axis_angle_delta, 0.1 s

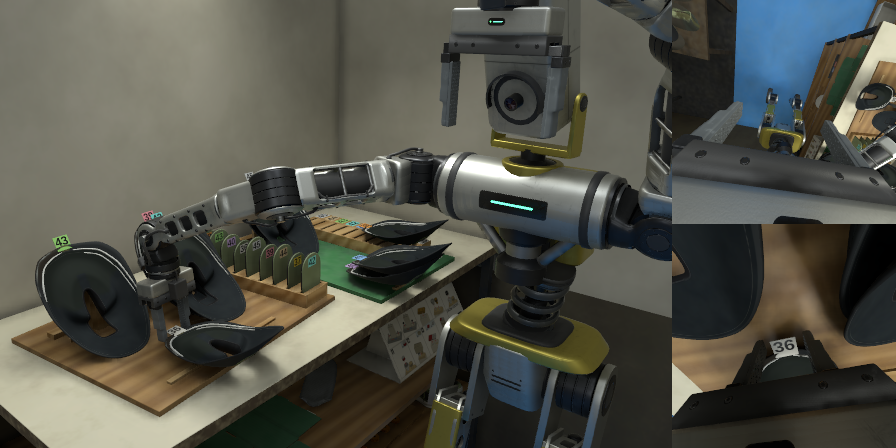R 396 -580 33, -1 11 -99, -99 -12 0, 52. L 395 84 531, 0 0 -100, 0 -100 0, 110. Base. Camera 1032 366 628, -74 -60 -31, -63 78 1

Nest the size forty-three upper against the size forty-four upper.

right position: 0.0 -0.1 0.6; rotation: -0.66 0.68 0.31 0.1
base: 0.0 0.0 0.0
